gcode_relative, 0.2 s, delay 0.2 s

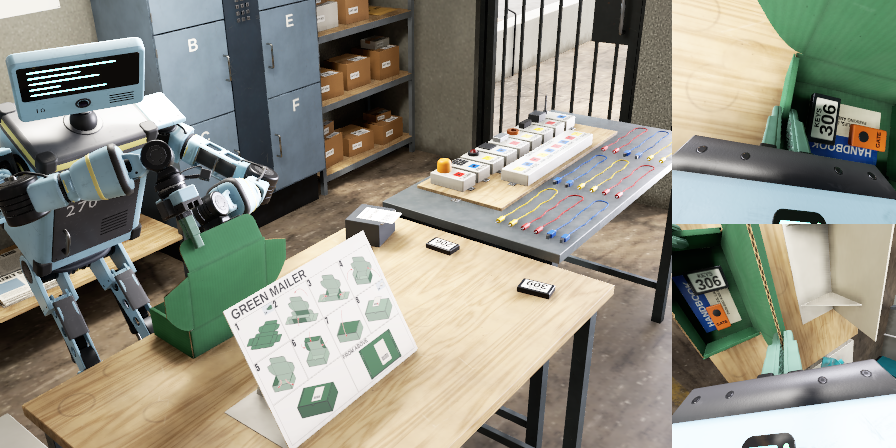R 666 -58 274, 49 0 -87, 87 1 49, 3. L 593 120 68, 56 1 -83, 2 -100 0, 9. Base. Camera 1947 -868 1021, -65 63 -44, 71 70 -5

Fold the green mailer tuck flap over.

T1 G91 G1 X0.0 Y0.0 Z0.0 A0.0 B0.0 C0.0 S0.0
T2 G91 G1 X0.0 Y0.0 Z0.0 A0.0 B0.0 C0.0 S0.4
